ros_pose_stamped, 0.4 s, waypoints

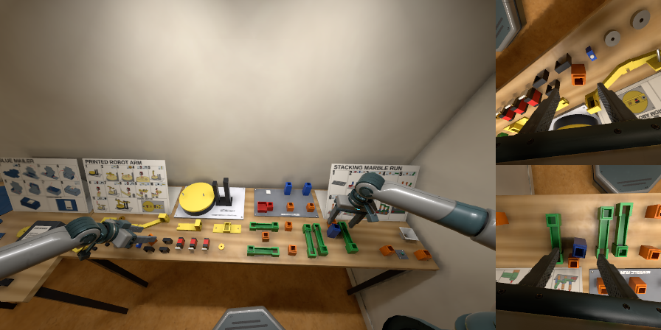R 465 -437 123, 0 0 -100, 25 97 0, 78. L 486 426 82, 35 -23 -91, 54 84 0, 77. Base. Camera 137 -5 813, 72 -5 -69, -6 -100 0
right_pose: {position: {x: 0.4650, y: -0.4367, z: 0.1228}, orientation: {x: 0.127, y: 0.992, z: -0.001, w: 0.001}}
right_gripper: {position: 0.0780}
left_pose: {position: {x: 0.4860, y: 0.4263, z: 0.0816}, orientation: {x: 0.276, y: 0.936, z: -0.061, w: 0.207}}
left_gripper: {position: 0.0773}
base: {forward: 0.0000, left: 0.0000, turn_left: 0.000}

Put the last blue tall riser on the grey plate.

right_pose: {position: {x: 0.4649, y: -0.4347, z: 0.0845}, orientation: {x: 0.127, y: 0.992, z: -0.001, w: 0.001}}
right_gripper: {position: 0.0480}
left_pose: {position: {x: 0.4858, y: 0.4263, z: 0.0817}, orientation: {x: 0.276, y: 0.936, z: -0.061, w: 0.208}}
base: {forward: -0.0001, left: -0.0001, turn_left: 0.000}
